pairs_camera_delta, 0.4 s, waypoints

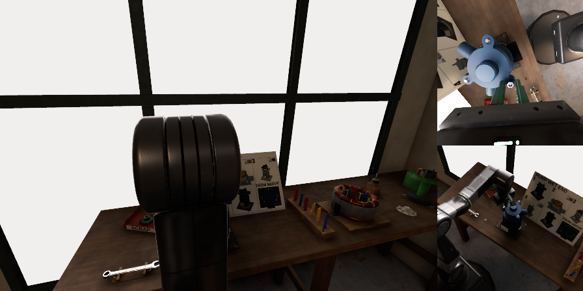R -57 183 634, 0 95 30, -13 30 -94, 21. Base. Camera 1350, 0 -95 -30

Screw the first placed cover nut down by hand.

position x=+0 y=+0 z=+0 rotation rx=+0.1 ry=-51.4 rz=-16.3 grip=-1 | base forward=+0 left=+0 turn_left=+0.0
